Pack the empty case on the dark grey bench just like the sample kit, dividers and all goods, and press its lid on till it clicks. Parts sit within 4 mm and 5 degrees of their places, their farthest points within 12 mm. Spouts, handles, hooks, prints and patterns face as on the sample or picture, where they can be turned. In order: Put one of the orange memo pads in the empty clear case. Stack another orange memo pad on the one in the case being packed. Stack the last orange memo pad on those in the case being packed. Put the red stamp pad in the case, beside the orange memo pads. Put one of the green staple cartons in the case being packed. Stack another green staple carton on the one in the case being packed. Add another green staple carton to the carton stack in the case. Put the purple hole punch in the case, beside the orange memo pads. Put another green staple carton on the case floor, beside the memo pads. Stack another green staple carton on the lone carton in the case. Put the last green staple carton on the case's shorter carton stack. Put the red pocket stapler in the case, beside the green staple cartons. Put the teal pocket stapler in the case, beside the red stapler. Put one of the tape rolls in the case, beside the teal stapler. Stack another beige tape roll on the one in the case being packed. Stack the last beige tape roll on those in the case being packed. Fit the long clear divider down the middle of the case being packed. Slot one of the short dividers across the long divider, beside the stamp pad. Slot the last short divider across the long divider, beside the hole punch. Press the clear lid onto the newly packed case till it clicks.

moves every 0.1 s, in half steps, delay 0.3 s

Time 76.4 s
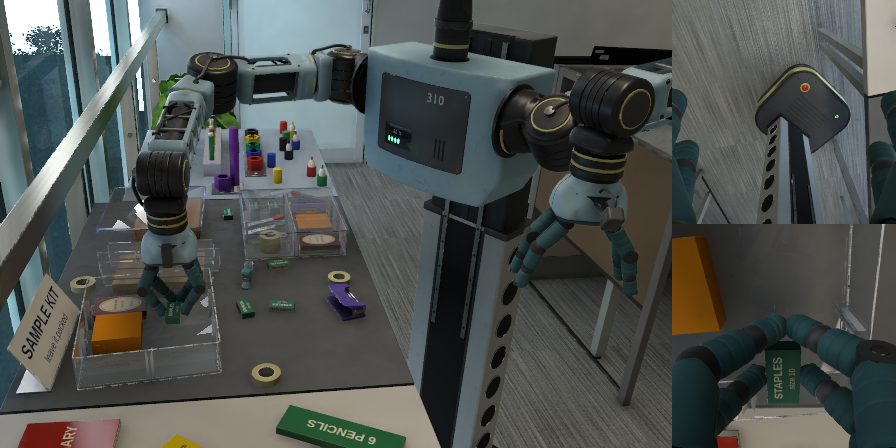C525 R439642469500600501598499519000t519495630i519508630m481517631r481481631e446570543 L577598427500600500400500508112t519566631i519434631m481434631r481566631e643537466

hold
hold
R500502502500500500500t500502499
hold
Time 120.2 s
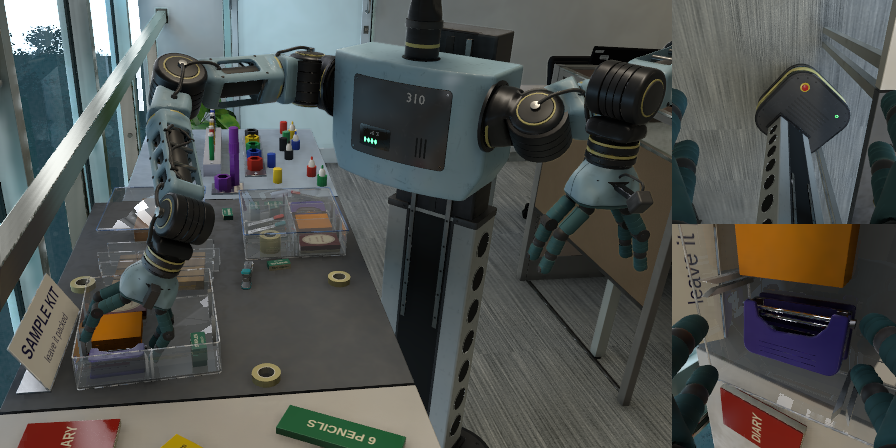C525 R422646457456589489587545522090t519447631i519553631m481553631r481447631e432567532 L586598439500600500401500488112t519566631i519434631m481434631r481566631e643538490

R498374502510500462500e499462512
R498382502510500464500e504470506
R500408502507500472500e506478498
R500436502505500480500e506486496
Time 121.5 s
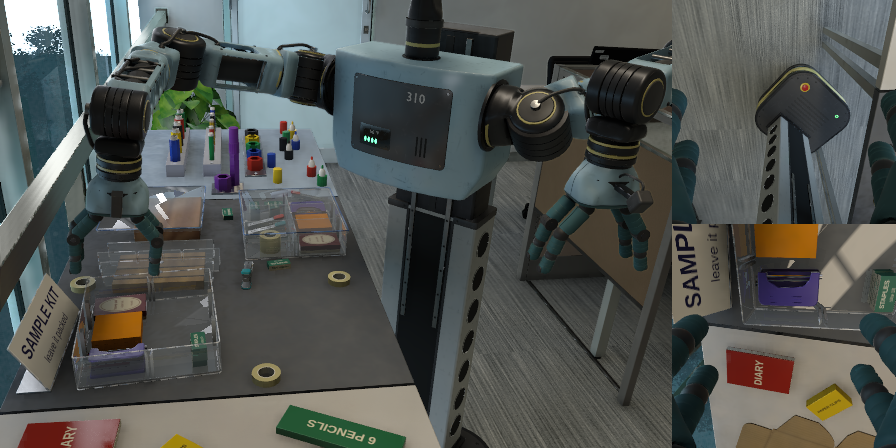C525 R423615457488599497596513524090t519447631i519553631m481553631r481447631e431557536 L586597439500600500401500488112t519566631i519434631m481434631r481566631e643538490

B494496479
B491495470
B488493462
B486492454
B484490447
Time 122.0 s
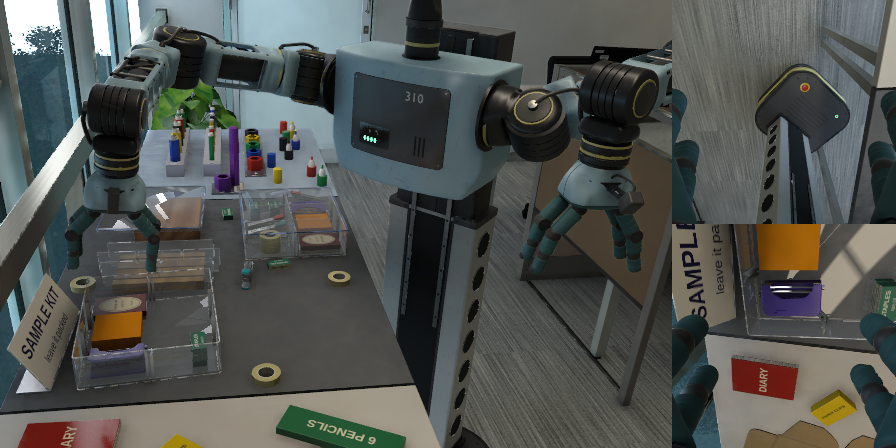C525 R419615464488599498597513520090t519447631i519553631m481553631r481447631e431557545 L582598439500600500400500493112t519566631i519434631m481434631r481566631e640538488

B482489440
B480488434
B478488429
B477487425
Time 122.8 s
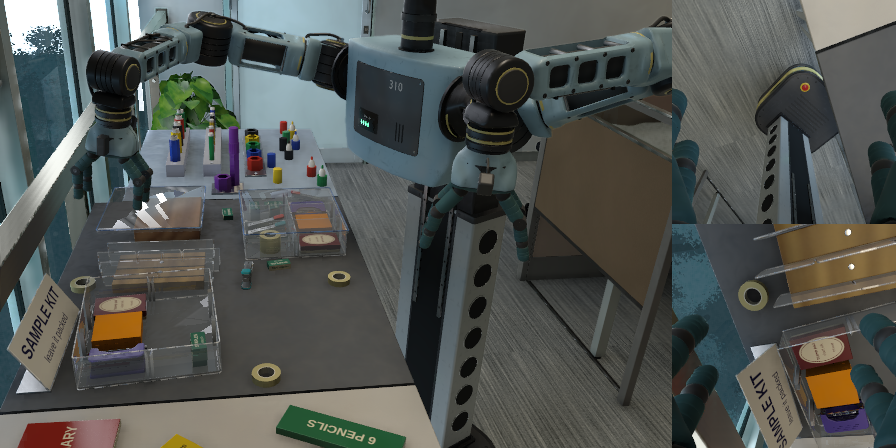C525 R401615531488599502598513485090t519447631i519553631m481553631r481447631e440557605 L545597451500600500404500527112t519566631i519434631m481434631r481566631e615538476

B474486414
B474486415
B474486417
B475486420
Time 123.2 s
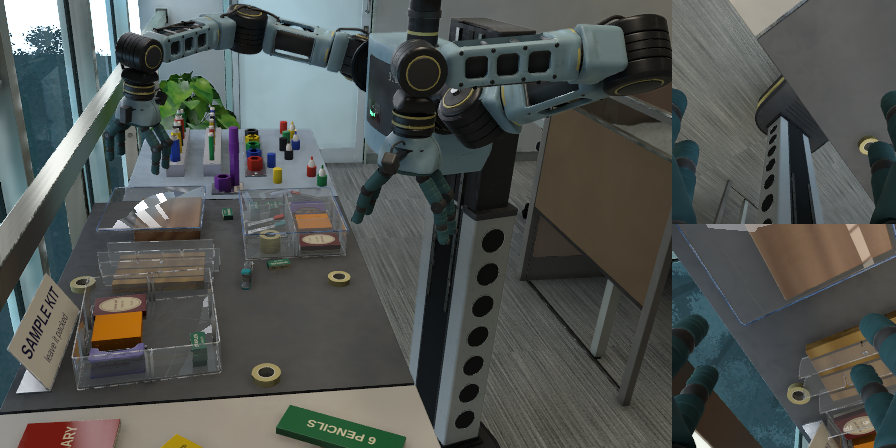C525 R402615579488599505591513461090t519447631i519553631m481553631r481447631e459557642 L522597467500600500413500550112t519566631i519434631m481434631r481566631e596538474

B476487423
B478487427
B480488432
B482489438
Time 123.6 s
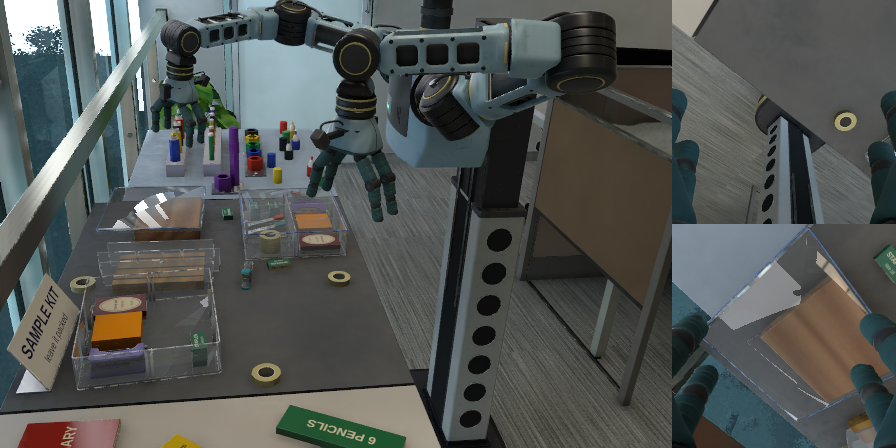C525 R415615625490599507580513441090t519447631i519553631m481553631r481447631e485557671 L505597487500600500428500569112t519566631i519434631m481434631r481566631e579538476

R502500500 B483491445
B485492452
B488493460
B491494468
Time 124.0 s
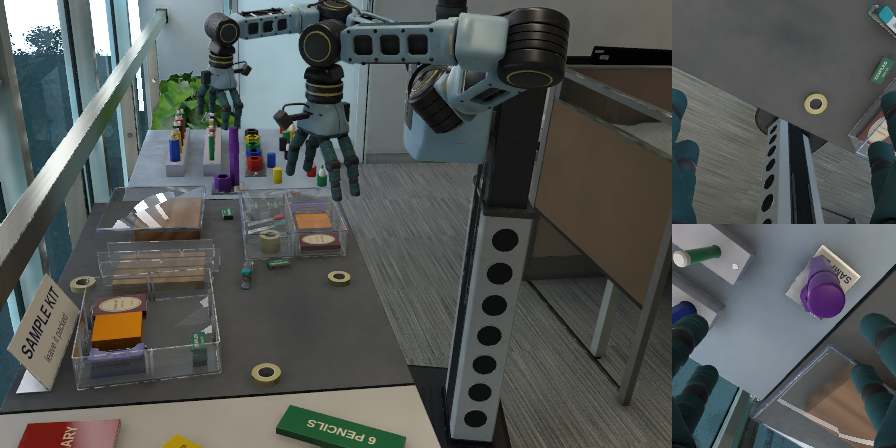C525 R433615659491599509567512427090t519447631i519553631m481553631r481447631e509557690 L495597506500600500443500582112t519566631i519434631m481434631r481566631e565538480

B493495477
B496497485
hold
hold
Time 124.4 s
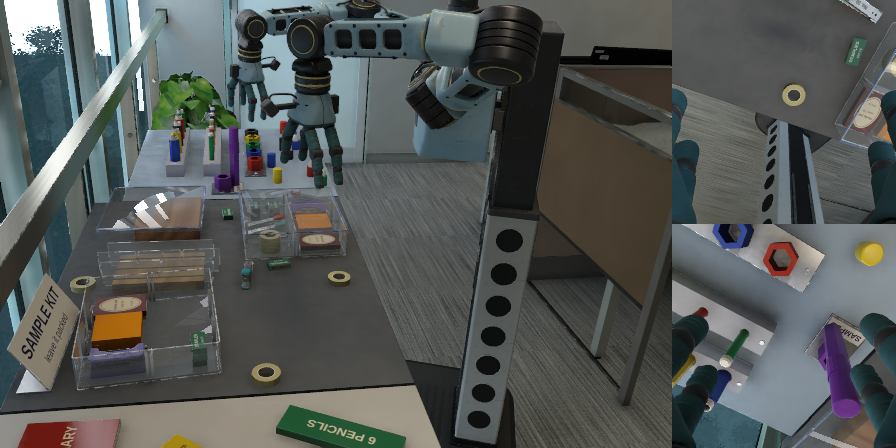C525 R447615676492599510558513420090t519447631i519553631m481553631r481447631e523557698 L491597518500600500452500588112t519566631i519434631m481434631r481566631e559538484

hold
Le494518490 B500500500
Le485548473
Le474578463
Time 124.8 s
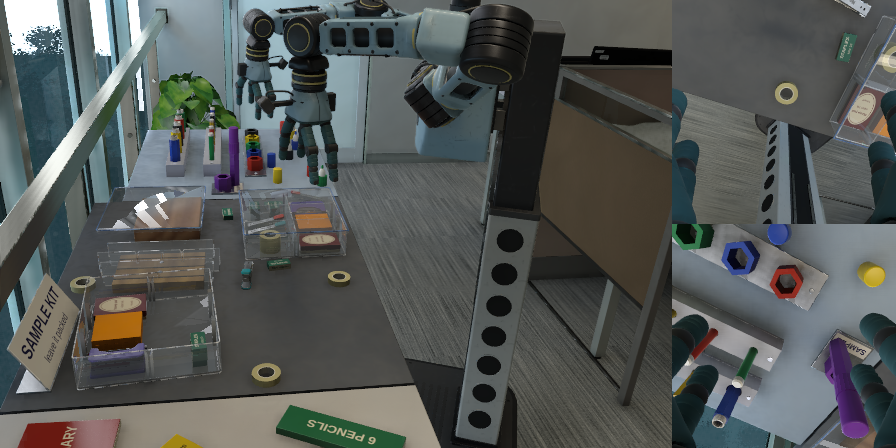C525 R448615678493599510557513419090t519447631i519553631m481553631r481447631e525557699 L490598519500600500454500589112t519566631i519434631m481434631r481566631e558538484

Le466592460
Le464596464
Le461590472
Le463578480
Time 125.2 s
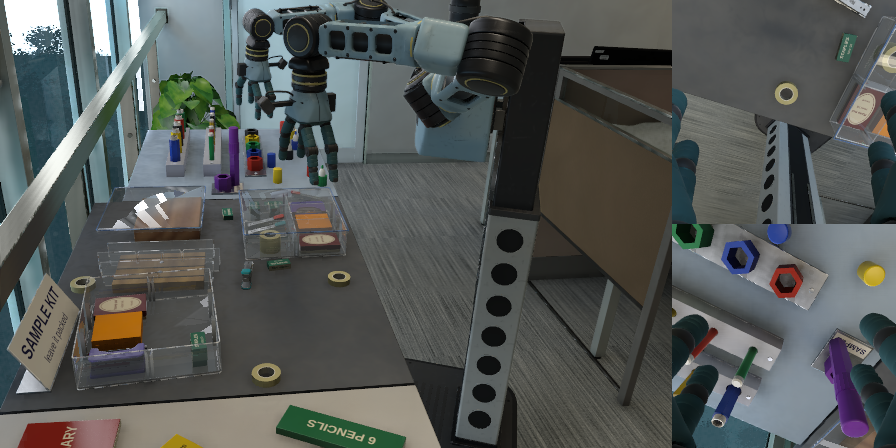C525 R449615678493599510557513419090t519447631i519553631m481553631r481447631e525557699 L490597519500600500454500589112t519566631i519434631m481434631r481566631e556547480

Le463572486
Le466562490
Le464560494
Le468554496
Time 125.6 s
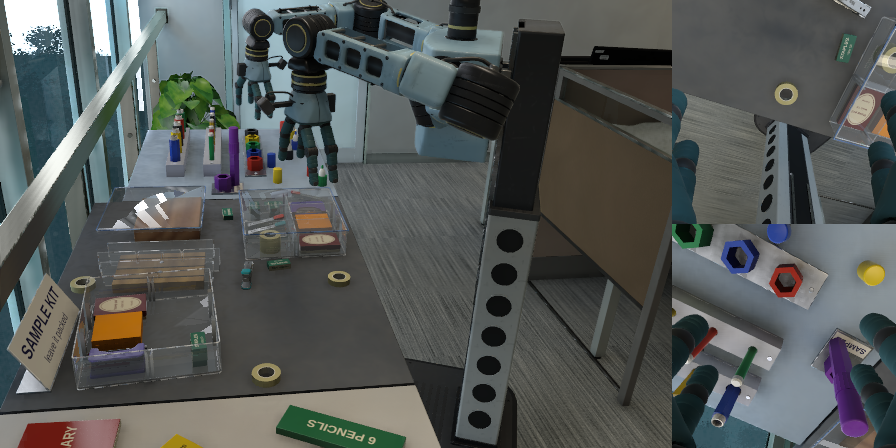C525 R449615678493599510557513419090t519447631i519553631m481553631r481447631e525557699 L490598519500600501454499589112t519566631i519434631m481434631r481566631e551560476

R506498502e498504500 L502500504t500495500i500505500m500505500r500495500e470546499
R514496505500504500500e508498508 L501504514500496500500e474526501
R530494509498508500500e521492523 L498510532500492502500t500495500i500505500m500505500r500495500
R555490519496518502500 L495520560500482502500t500495500i500505500m500505500r500495500
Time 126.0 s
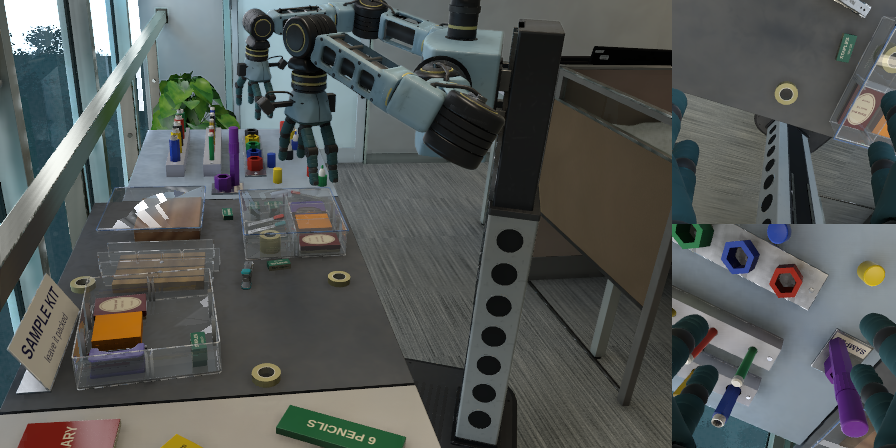C525 R449615678493599510557513419090t519447631i519553631m481553631r481447631e525557699 L490598519500600500454500589112t519566631i519434631m481434631r481566631e547569475

R583484528494526502500 L490532588500474504500t500496500i500505500m500505500r500495500
R610478539494536500500 L484542617500464506500t500495501i500508502m500508502r500492502
R630476544492542500500 L481550637500458506500t500485502i500523503m500523503r500477503
R642474547492546500500e614494578 L481556649502456508500t500495501i500508501m500508501r500492501
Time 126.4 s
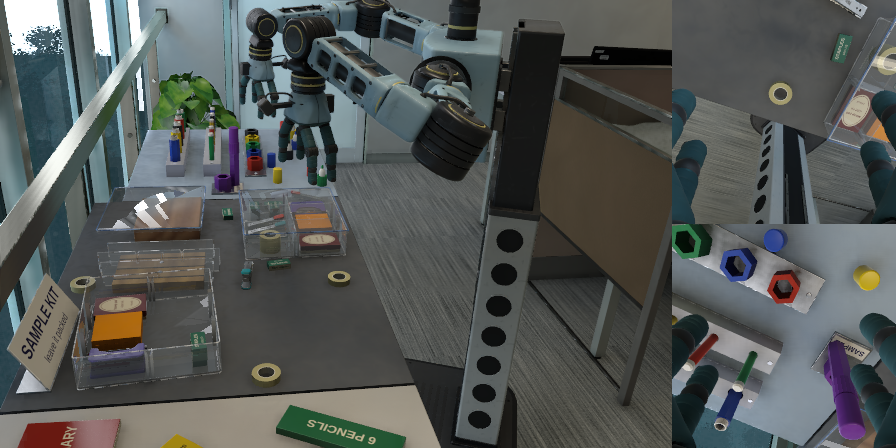C525 R453614680493599510552512416090t519447631i519553631m481553631r481447631e530556705 L489600525499600500449500586102t519559631i519441631m481441631r481559631e541570476

R648474549492548498500 L482558653504454508500t500490500i500516500m500516500r500484500
R650472549492548498500 L484558655504454508500t500508498i500488497m500488497r500512497e350502581
R652472550492548496500 L488558656506452508500e355504595
R650472547492548496500 L492558656506452508500e362506615
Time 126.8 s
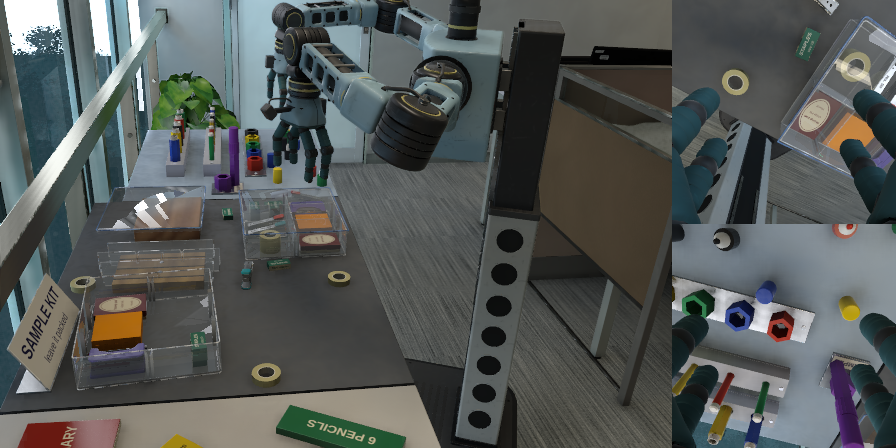C525 R473610686493599508532510406090t519447631i519553631m481553631r481447631e548555717 L486608545496600498431499573078t519549633i519455634m481455634r481545634e520569481

R650472547492548496500 L496558656506452508500
R650472547492548496500 L500560656506454508500
R650472547494548496500 L504560654506454508500
R650472547494548494500 L510560655506454510500
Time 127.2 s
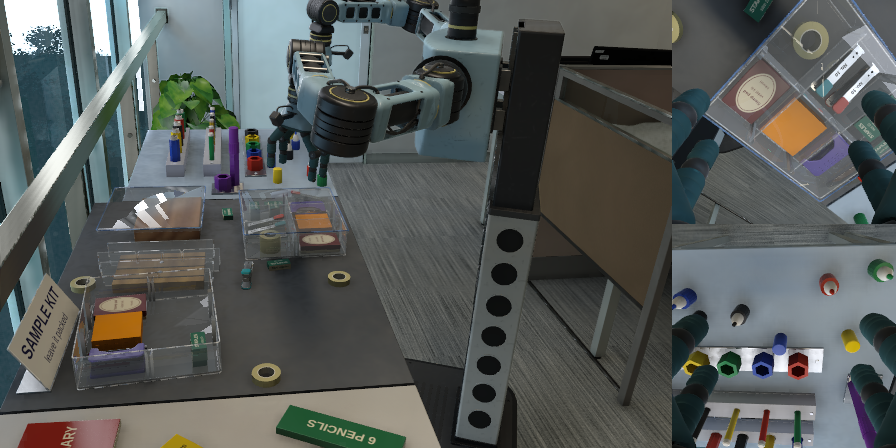C525 R496606694495600505507505400090t519447631i519553631m481553631r481447631e570559725 L483617569493600498415495552094t519556631i519445631m481445631r481555631e497570498

R646474545494548494500 L512558655507454510500
R636476541494544494500 L516558655507454510500
R618478536496538494500 L519558653510454508500e472528657
R591484526496530496500e571534473 L519556645510456508500e489528650
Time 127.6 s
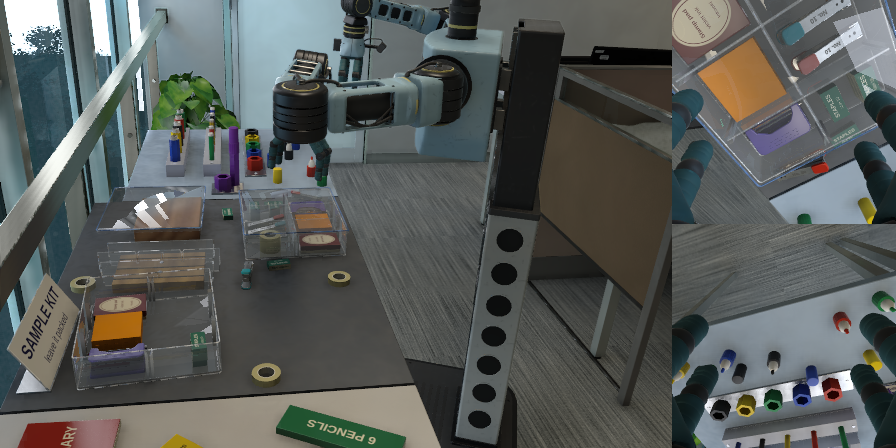C525 R519602702497600502481502402090t519447631i519553631m481553631r481447631e592570725 L483626594489599497405490530096t519556631i519444631m481444631r481556631e483574522

R563488517498520496500e551510478 L518554631510460508500
R536492510 L513550609508466506500
R518494503500506496500 L510550581506474504500
L508548550506484502500
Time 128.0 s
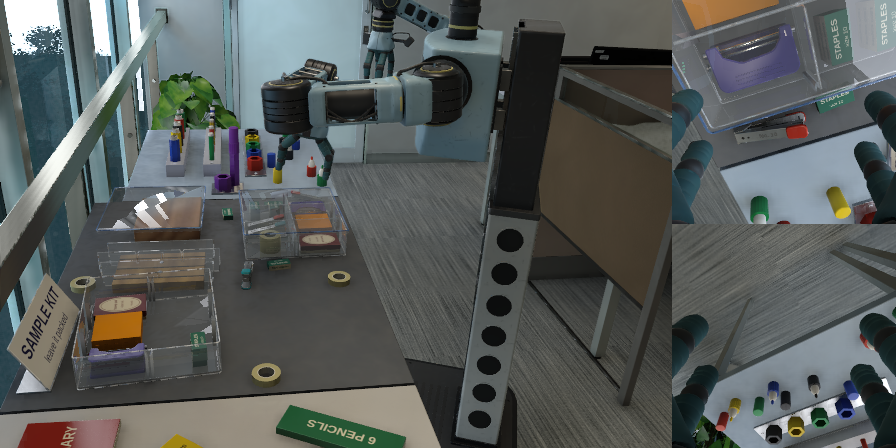C525 R536599707498600500462499408090t519447631i519553631m481553631r481447631e605577721 L486635617485599497401485505096t519556631i519444631m481444631r481556631e480578546

L505542528504492502500
L501528512504496502500
hold
hold
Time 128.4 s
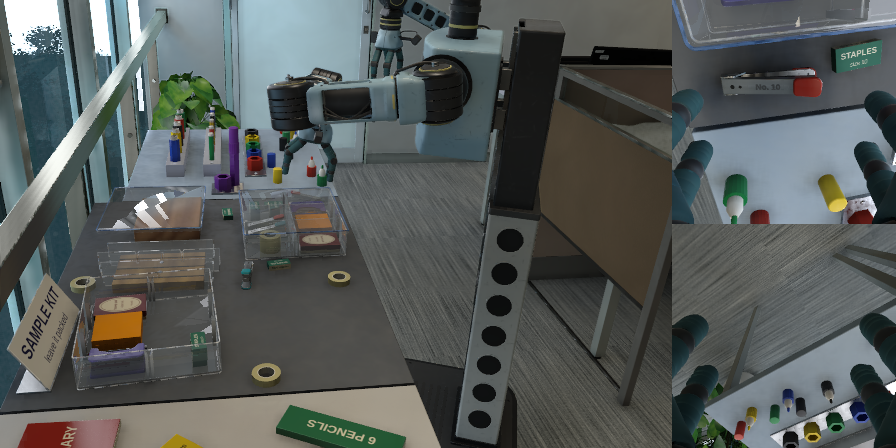C525 R539598708500600500458500409090t519447631i519553631m481553631r481447631e607577720 L487643630484599497402483491096t519556631i519444631m481444631r481556631e482582557

L502502498
hold
hold
hold
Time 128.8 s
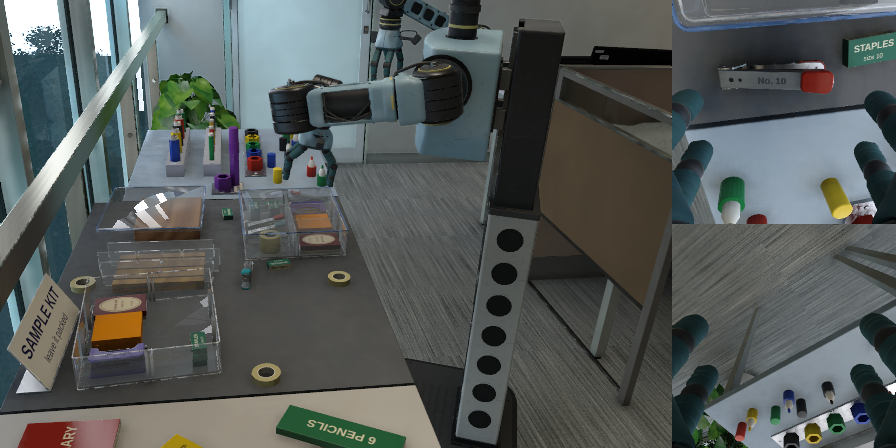C525 R540598708500600500458500409090t519447631i519553631m481553631r481447631e607576720 L487646632483598498402483490096t519556631i519444631m481444631r481556631e482583558

hold
R502498494 L500498496
L500500494
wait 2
R502498496
hold
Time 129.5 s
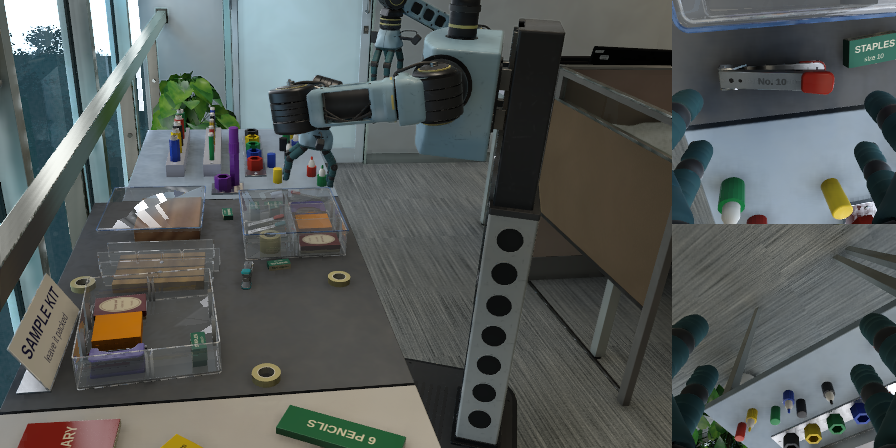C525 R540598708500600500458500409090t519447631i519553631m481553631r481447631e607576720 L487646631483598498402483490096t519556631i519444631m481444631r481556631e482583557

hold
L502510500
L504524500
L504542500
L504554500
L502550500
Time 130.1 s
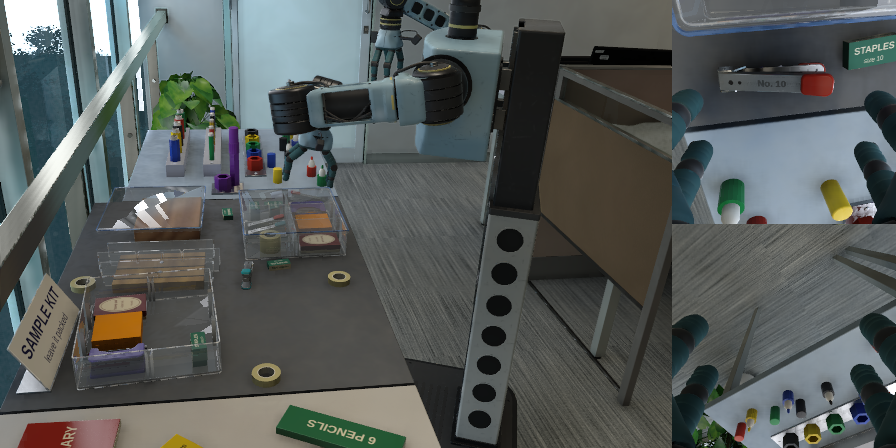C525 R540598708500600500458500409090t519447631i519553631m481553631r481447631e607576720 L487647631483598498402483490096t519556631i519444631m481444631r481556631e483584557

L502542498
hold
L502512498
hold
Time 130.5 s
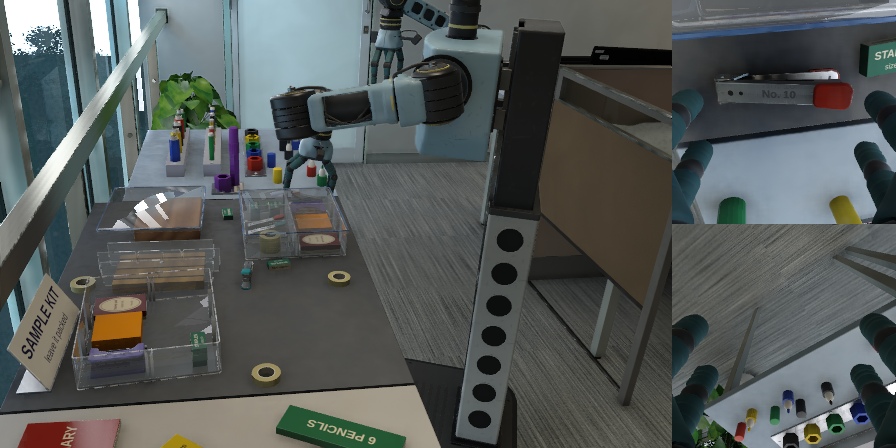C525 R540598708500600500458500409090t519447631i519553631m481553631r481447631e607576720 L488655632483598498402483490096t519556631i519444631m481444631r481556631e484588558

hold
hold
Lt500495500i500506500m500506500r500494500
hold
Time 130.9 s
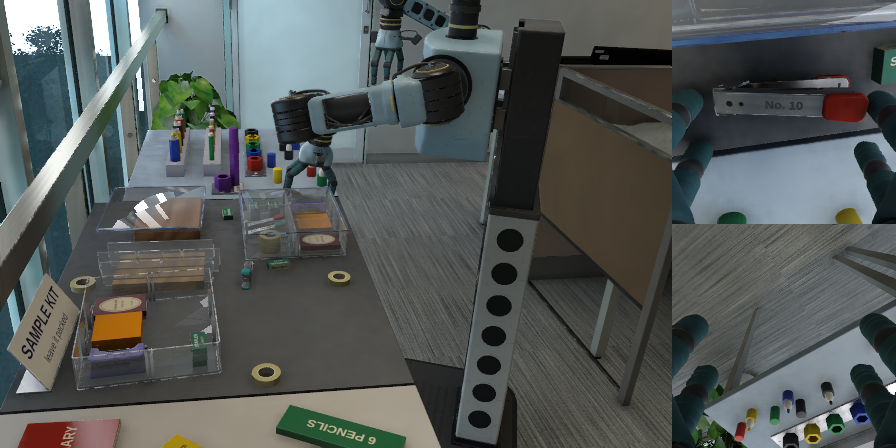C525 R540598708500600500458500409090t519447631i519553631m481553631r481447631e607576720 L488657632483598498402483490096t519556631i519444631m481444631r481556631e484589558

Lt500495500
Lt500495500i500506500m500506500r500494500
Li500506501m500506501r500494501
Lt500493501i500511501m500511501r500489501
Lt500491501i500516501m500513501r500487501
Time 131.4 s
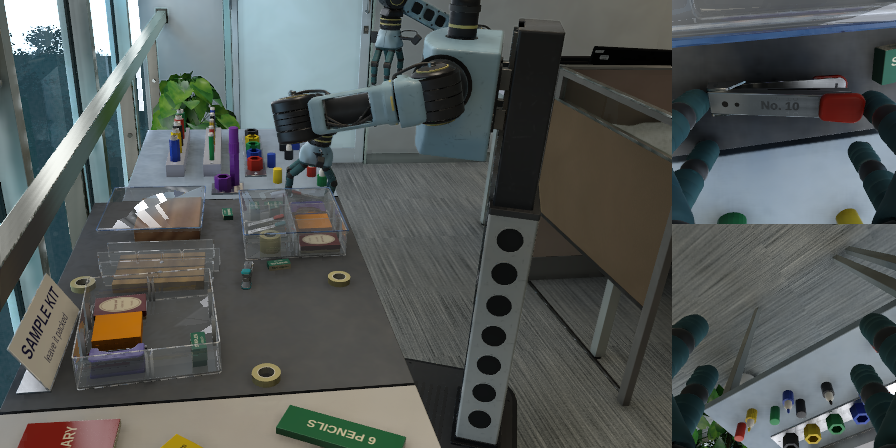C525 R540598708500600500458500409090t519447631i519553631m481553631r481447631e607576720 L488657632483598498402483490087t519551631i519448631m481449631r481551631e484589558

L502496500t500491501
L506496504t500489500i500517500m500509499r500491499
L511496515t500491500i500513500m500502499r500499499
L519498523t500493501i500510501m500497500r500503500
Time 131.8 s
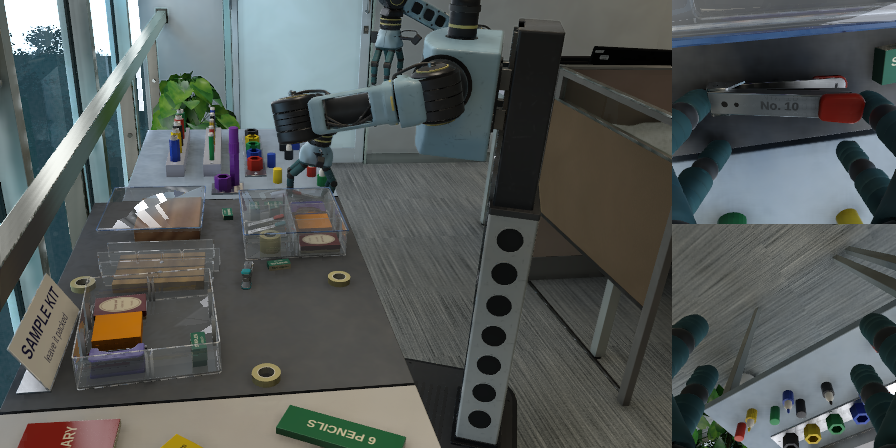C525 R540598708500600500458500409090t519447631i519553631m481553631r481447631e607576720 L488657632483598498402483490083t519550631i519450631m481460632r481540632e484589558

L519500523t500496500i500509500m500493500r500507500
L515500517t500497500i500508500m500493500r500507500
Li500507501m500494500r500506500
Lt500497501i500506501m500495500
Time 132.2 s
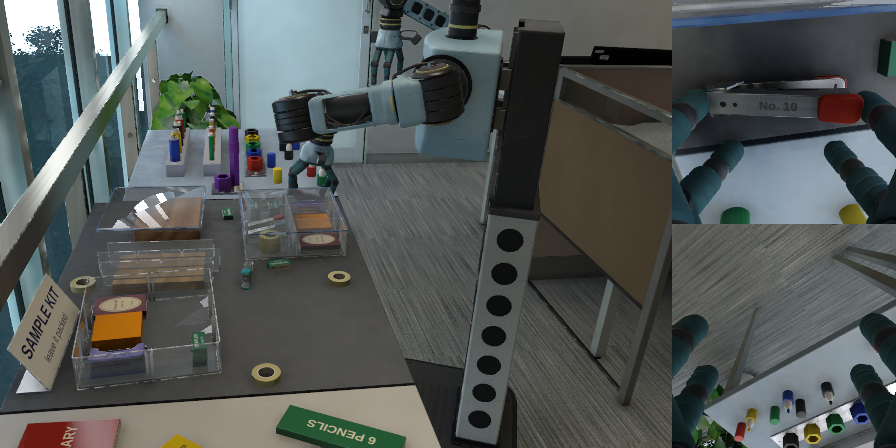C525 R540598708500600500458500409090t519447631i519553631m481553631r481447631e607576720 L489657634483598498402483490084t519549631i519449631m481463631r481537631e485589562

Lr500503500
L502500498i500505501m500497500r500503500
Lt500496500i500508501m500501500r500499500
Lt500492500i500514501m500507500r500493500
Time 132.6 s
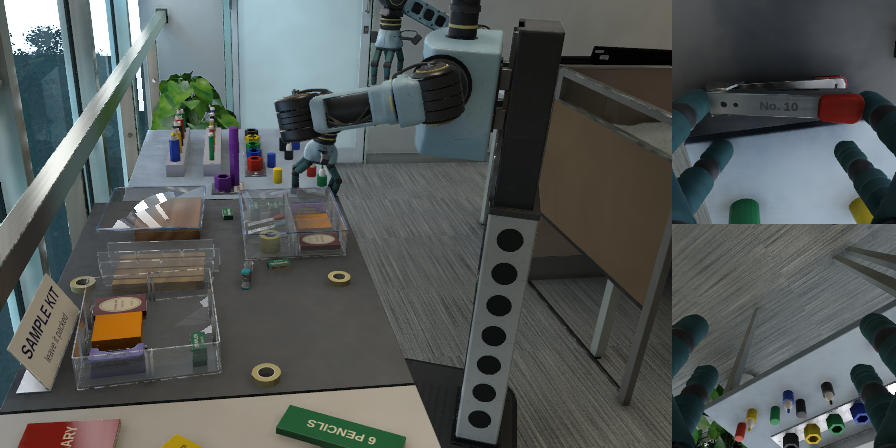C525 R540598708500600500458500409090t519447631i519553631m481553631r481447631e607576720 L491657636483598498402483490085t519550631i519449631m481456632r481543632e485589563

Lt500493500i500513501
Lt500498500i500504500m500501500r500499500
Lt500502500i500498500m500494500r500506500
Lt500504501i500496500m500491500r500509500
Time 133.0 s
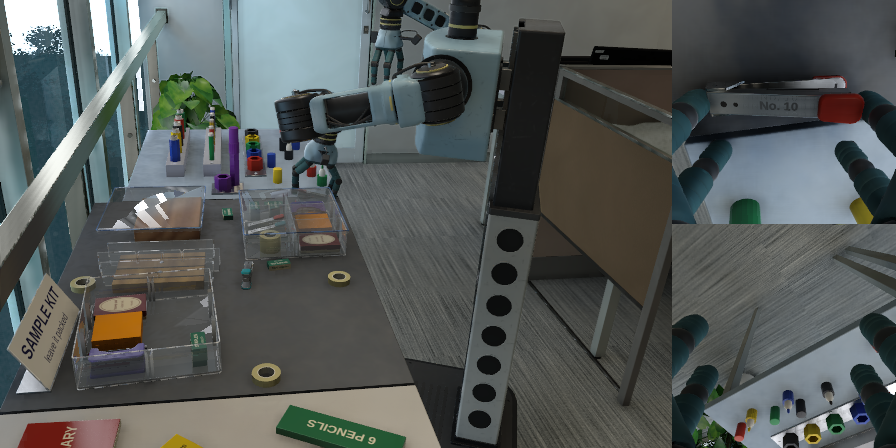C525 R540598708500600500458500409090t519447631i519553631m481553631r481447631e607576720 L491657636483598498402483490083t519549631i519449631m481460632r481540632e485589563

Lt500506501i500494500m500490500r500510500
Lt500507500i500493500m500488500r500512500
Lt500503500i500497500
hold
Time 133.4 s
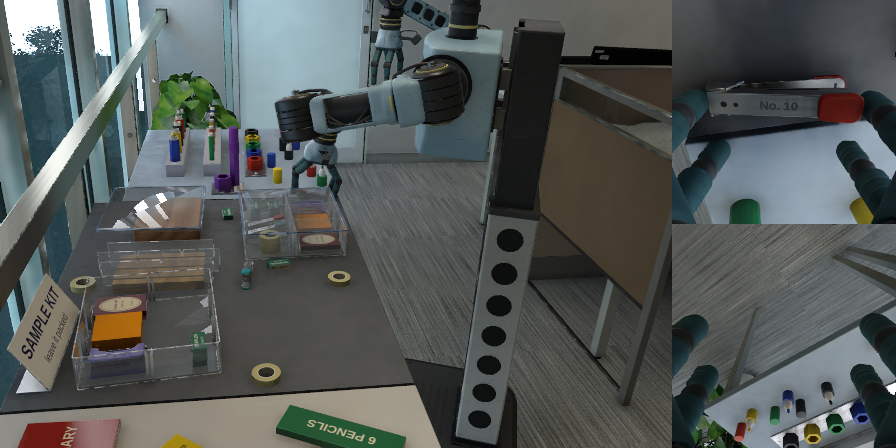C525 R540598708500600500458500409090t519447631i519553631m481553631r481447631e607576720 L491657636483598498402483490092t519553631i519446631m481453632r481547632e485589563

Li500501500m500497499r500503499
Li500501500
hold
hold
L502488498
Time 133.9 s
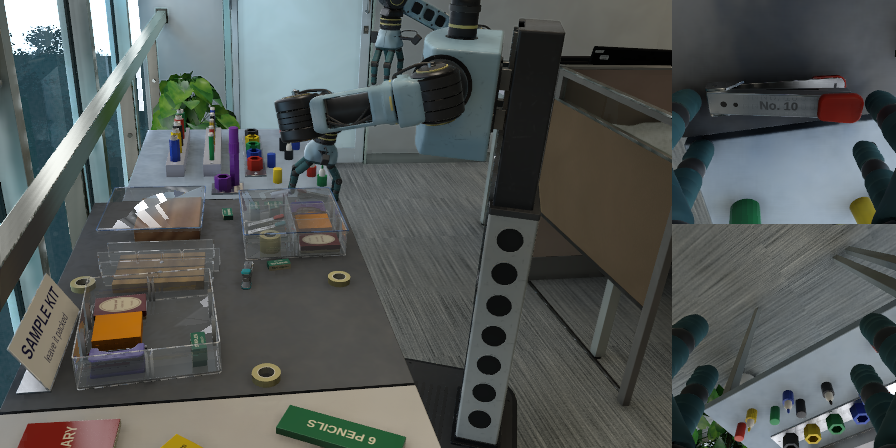C525 R540598708500600500458500409090t519447631i519553631m481553631r481447631e607576720 L491657636483598498402483490098t519557631i519443631m481444631r481556631e485589563

L502476498
L502456498
L500444498
L500444498
L500452498
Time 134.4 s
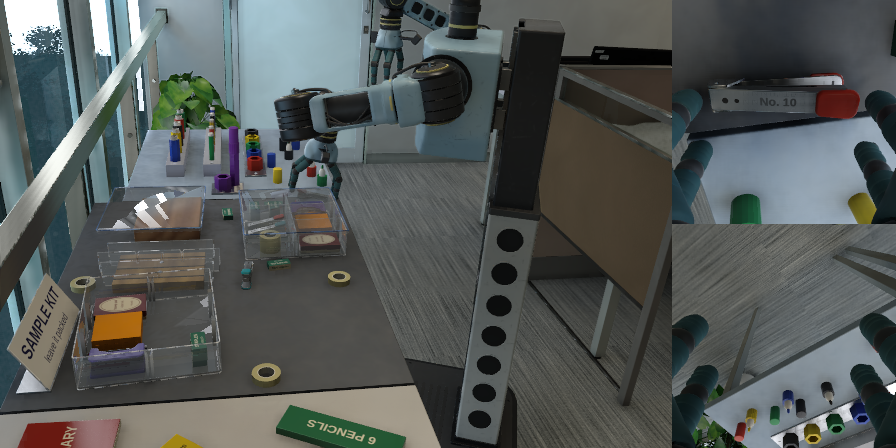C525 R540598708500600500458500409090t519447631i519553631m481553631r481447631e607576720 L491654636483598498402483490097t519557631i519443631m481443631r481556631e485588563

hold
L502484498
hold
hold
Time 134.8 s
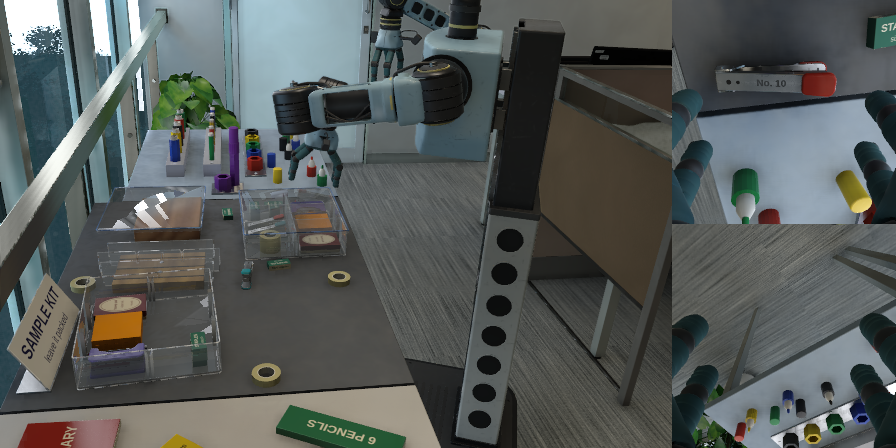C525 R540598708500600500458500409090t519447631i519553631m481553631r481447631e607576720 L491647636483598498402483490097t519557631i519443631m481443631r481556631e484585562

hold
L494500494500500498500t500495500i500506500m500506500r500494500
L484500491500498498500t500489500i500512500m500513500r500488500
L471502485502496494500t500489500i500512500r500488500
L457502478502492492500t500489500i500512500m500512500r500488500
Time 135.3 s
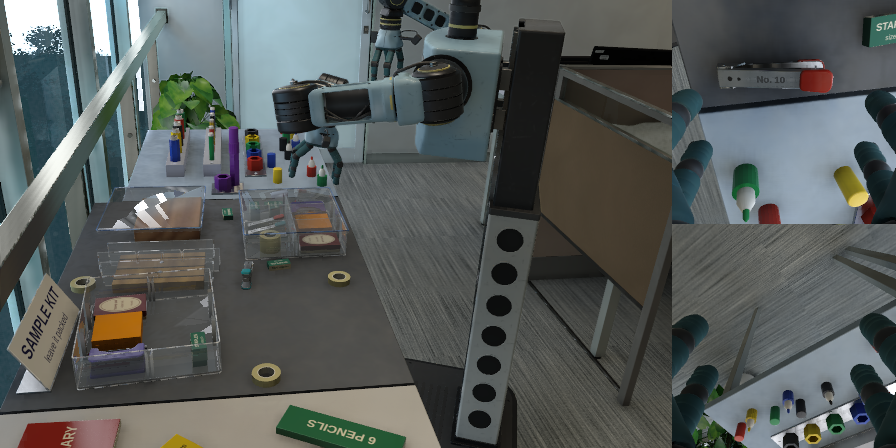C525 R540598708500600500458500409090t519447631i519553631m481553631r481447631e607576720 L491646636483598498402483490097t519556631i519443631m481444631r481556631e484584562

L441504471503490488500t500489500i500512500m500512500r500488500
L430506465503488486500t500499500i500504500m500504500r500496500
L422506460503488486500t500495500i500509500m500509500r500491500
L420506460503486486500t500499500i500501500m500502500r500498500
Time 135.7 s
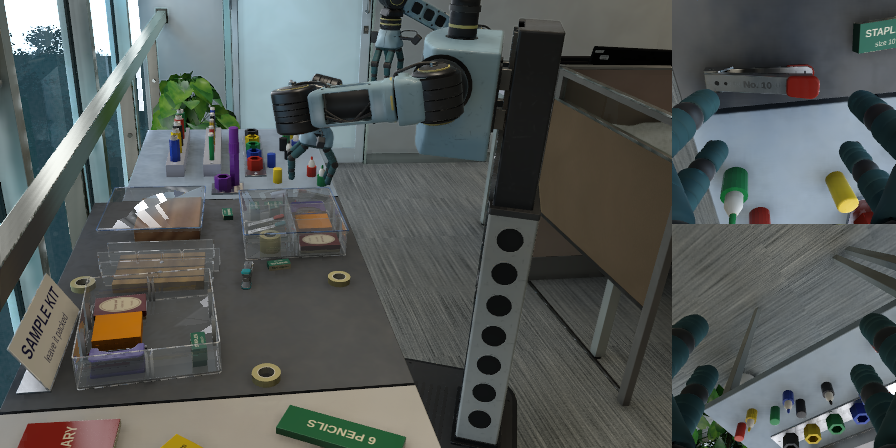C525 R540598708500600500458500409090t519447631i519553631m481553631r481447631e607576720 L486646634486599499402486487071t519543631i519456631m481457631r481543631e483585558

L426506462503488486500t500494500i500507500m500507500r500493500
L436506467503488488500t500497500i500501500m500501500r500499500
L449504473502492490500i500505500m500505500r500495500
L465502482502494494500i500499500m500499500r500501500
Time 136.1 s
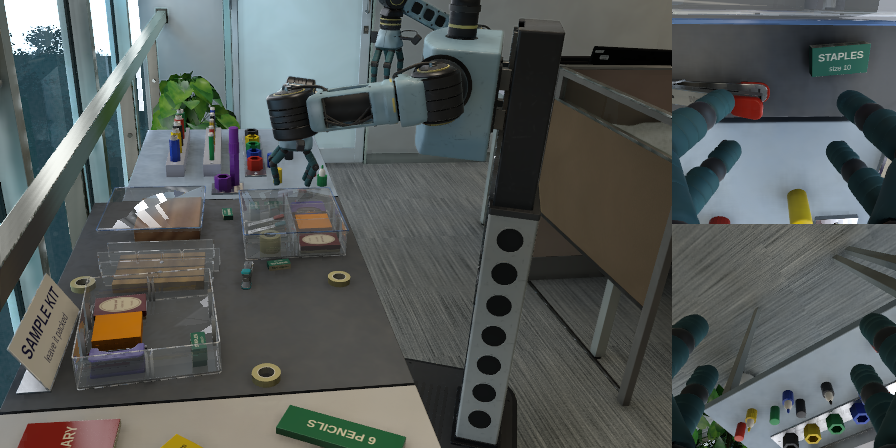C525 R540598708500600500458500409090t519447631i519553631m481553631r481447631e607577720 L474647628494600499402494480059t519538631i519463631m481464631r481536631e482585552

L481500489i500499500
hold
hold
Lm500499500r500501500
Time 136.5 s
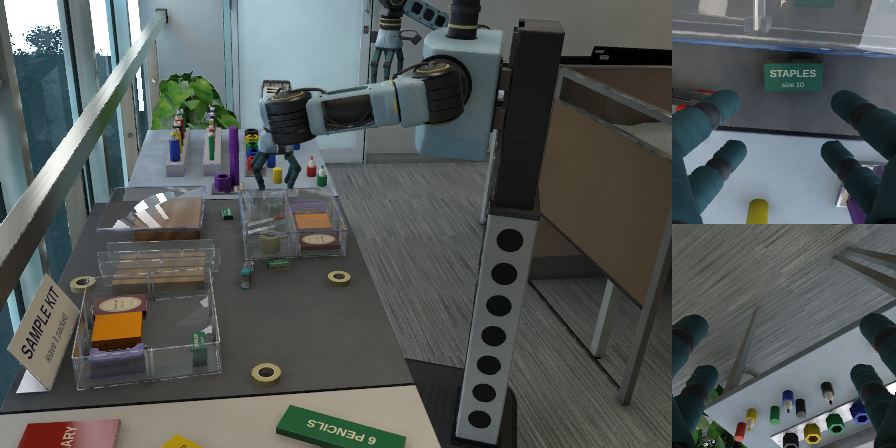C525 R540598708500600500458500409090t519447631i519553631m481553631r481447631e607577720 L466648625500600500403500476054t519536632i519466631m481467631r481533631e482586550

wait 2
L500510498
L500522498
L502540498
L502552496
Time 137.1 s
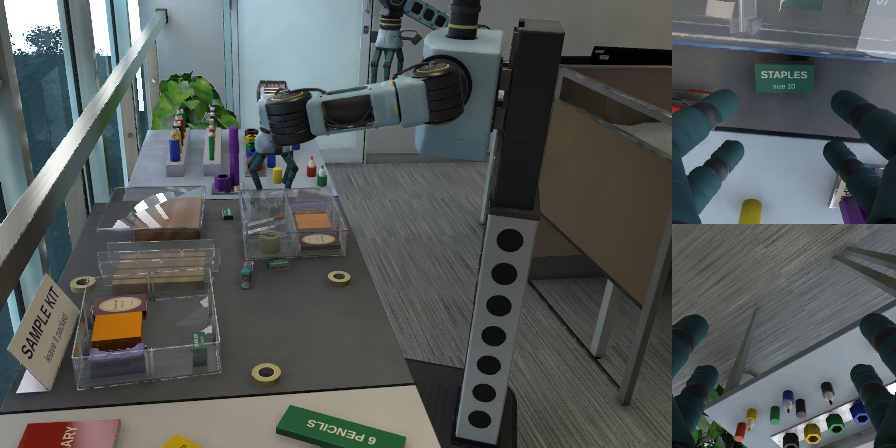C525 R540598708500600500458500409090t519447631i519553631m481553631r481447631e607577720 L465648624500600500403500476055t519536632i519465631m481465631r481535631e482586550

L502552496
L502542498500500500500
L502530498
L502522498
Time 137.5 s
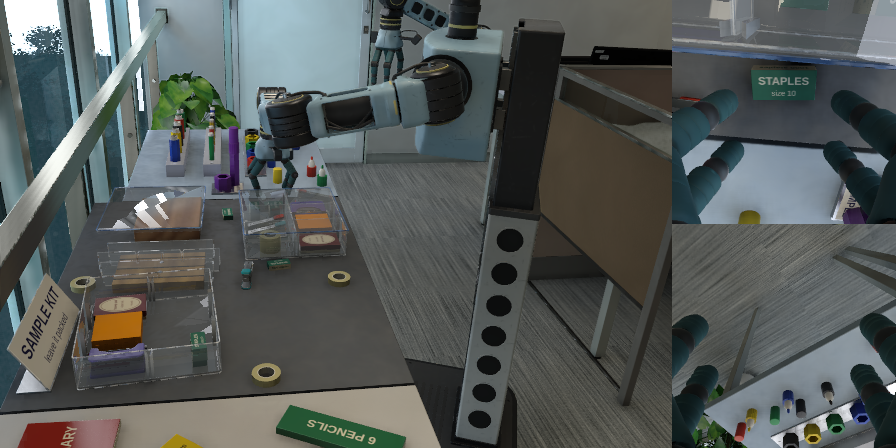C525 R540598708500600500458500409090t519447631i519553631m481553631r481447631e607577720 L465654624500600500403500476055t519536632i519465631m481465631r481535631e483589550

hold
hold
hold
hold
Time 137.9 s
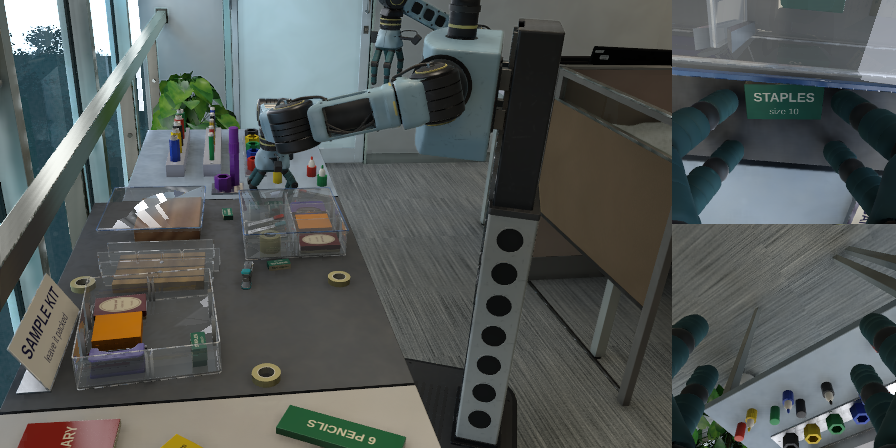C525 R540598708500600500458500409090t519447631i519553631m481553631r481447631e607577720 L465660624500600500403500476055t519536631i519465631m481465631r481535631e483590551

L502500498
L502498498m500499500
Lt500499499
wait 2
Lt500495500i500505500m500505500r500495500
hold
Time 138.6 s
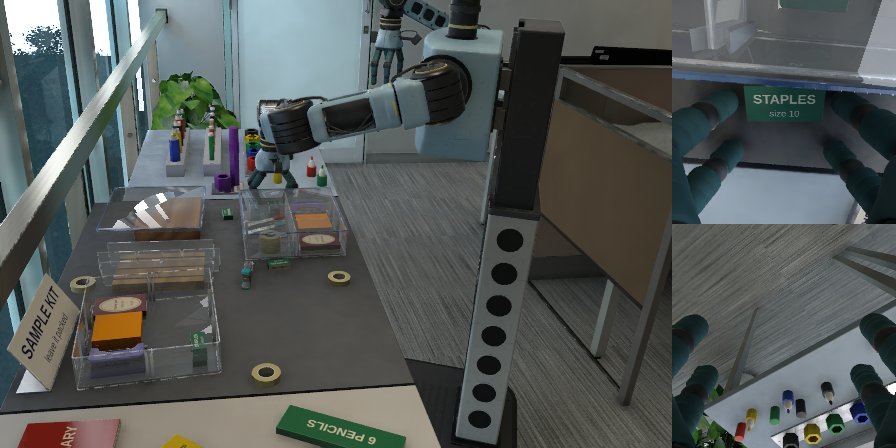C525 R540598708500600500458500409090t519447631i519553631m481553631r481447631e607577720 L466660624500600500403500476054t519535630i519465631m481464631r481535631e483591551

Lt500495501i500505500m500505500r500495500
Lt500496500i500505500m500505500r500495500
Lt500495500i500505500m500505500r500495500
Lt500499500i500501500m500505500r500495500
Lt500501500m500505500r500495500
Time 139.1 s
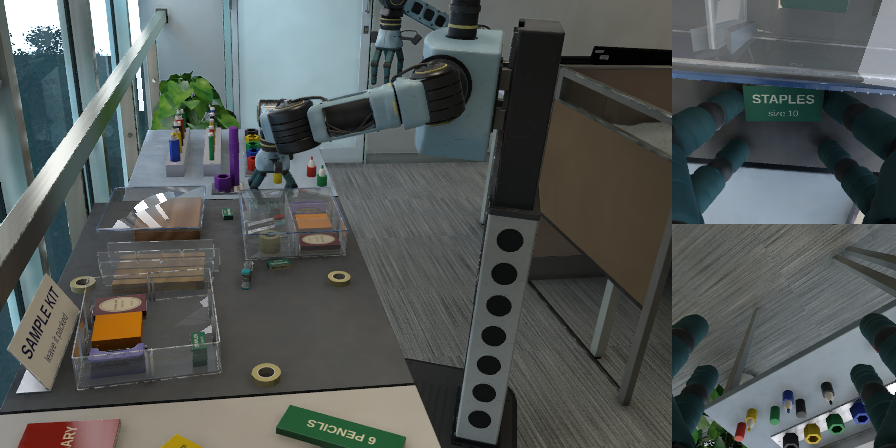C525 R540598708500600500458500409090t519447631i519553631m481553631r481447631e607577720 L466660624500600500403500476044t519530631i519469631m481470631r481530631e483590551

Lt500501500m500505500r500495500
Lm500505500r500495500
Lm500505500r500495500
Lm500505500r500495500
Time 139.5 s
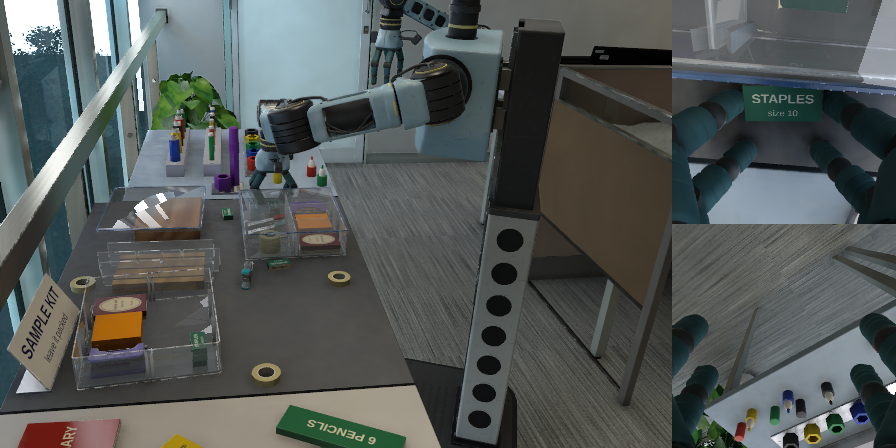C525 R540598708500600500458500409090t519447631i519553631m481553631r481447631e607577720 L466660624500600500403500476045t519530631i519469631m481475631r481524631e483590551

Lm500505500r500495500
Lm500505500r500495500
Lm500505500r500495500
Lm500505500r500495500
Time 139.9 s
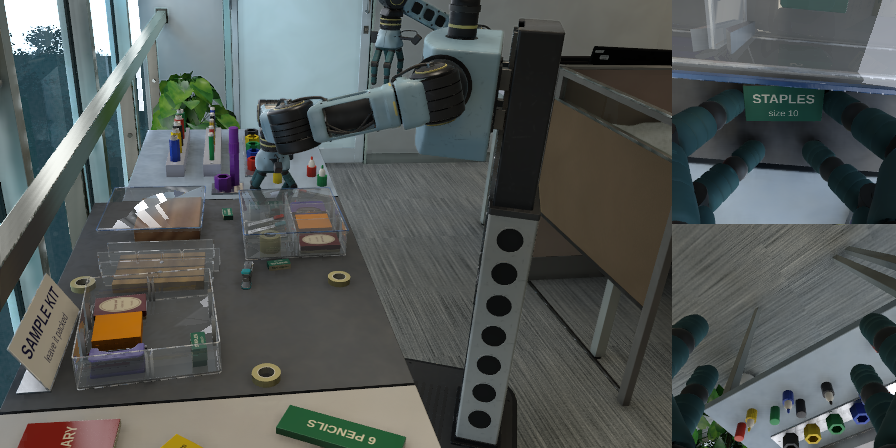C525 R540598708500600500458500409090t519447631i519553631m481553631r481447631e607577720 L466659624500600500403500476045t519530631i519469631m481481631r481519631e483590551

Lm500505500r500495500
Lm500505500r500495500
Lm500505500r500495500
Lm500505500r500495500
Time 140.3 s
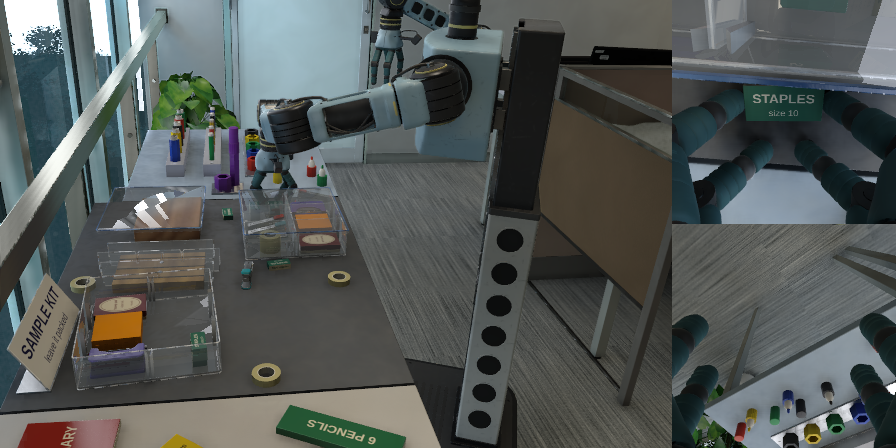C525 R540598708500600500458500409090t519447631i519553631m481553631r481447631e607577720 L466659624500600500403500476045t519530631i519469631m481486631r481514631e483590551

Lm500505500r500495500
Lm500505500r500495500
Lt500497499i500505499m500504498r500497498
Lt500492498i500513497m500509495r500491495
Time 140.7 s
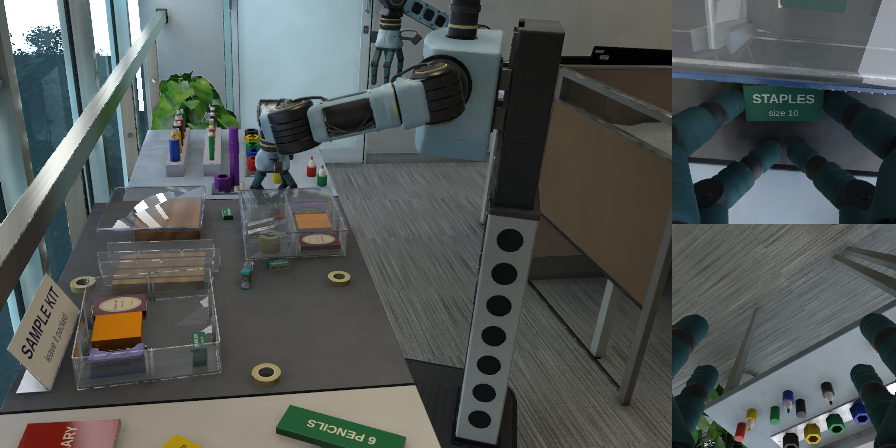C525 R540598708500600500458500409090t519447631i519553631m481553631r481447631e607577720 L466659624500600500403500476045t519530631i519469631m481492631r481509631e483590551

Lt500488497i500519495m500515491r500484491
L500492498t500488497i500519495m500515491
L500480498t500488497i500519495m500515492r500484492
L500460498
L502436498
L502414494
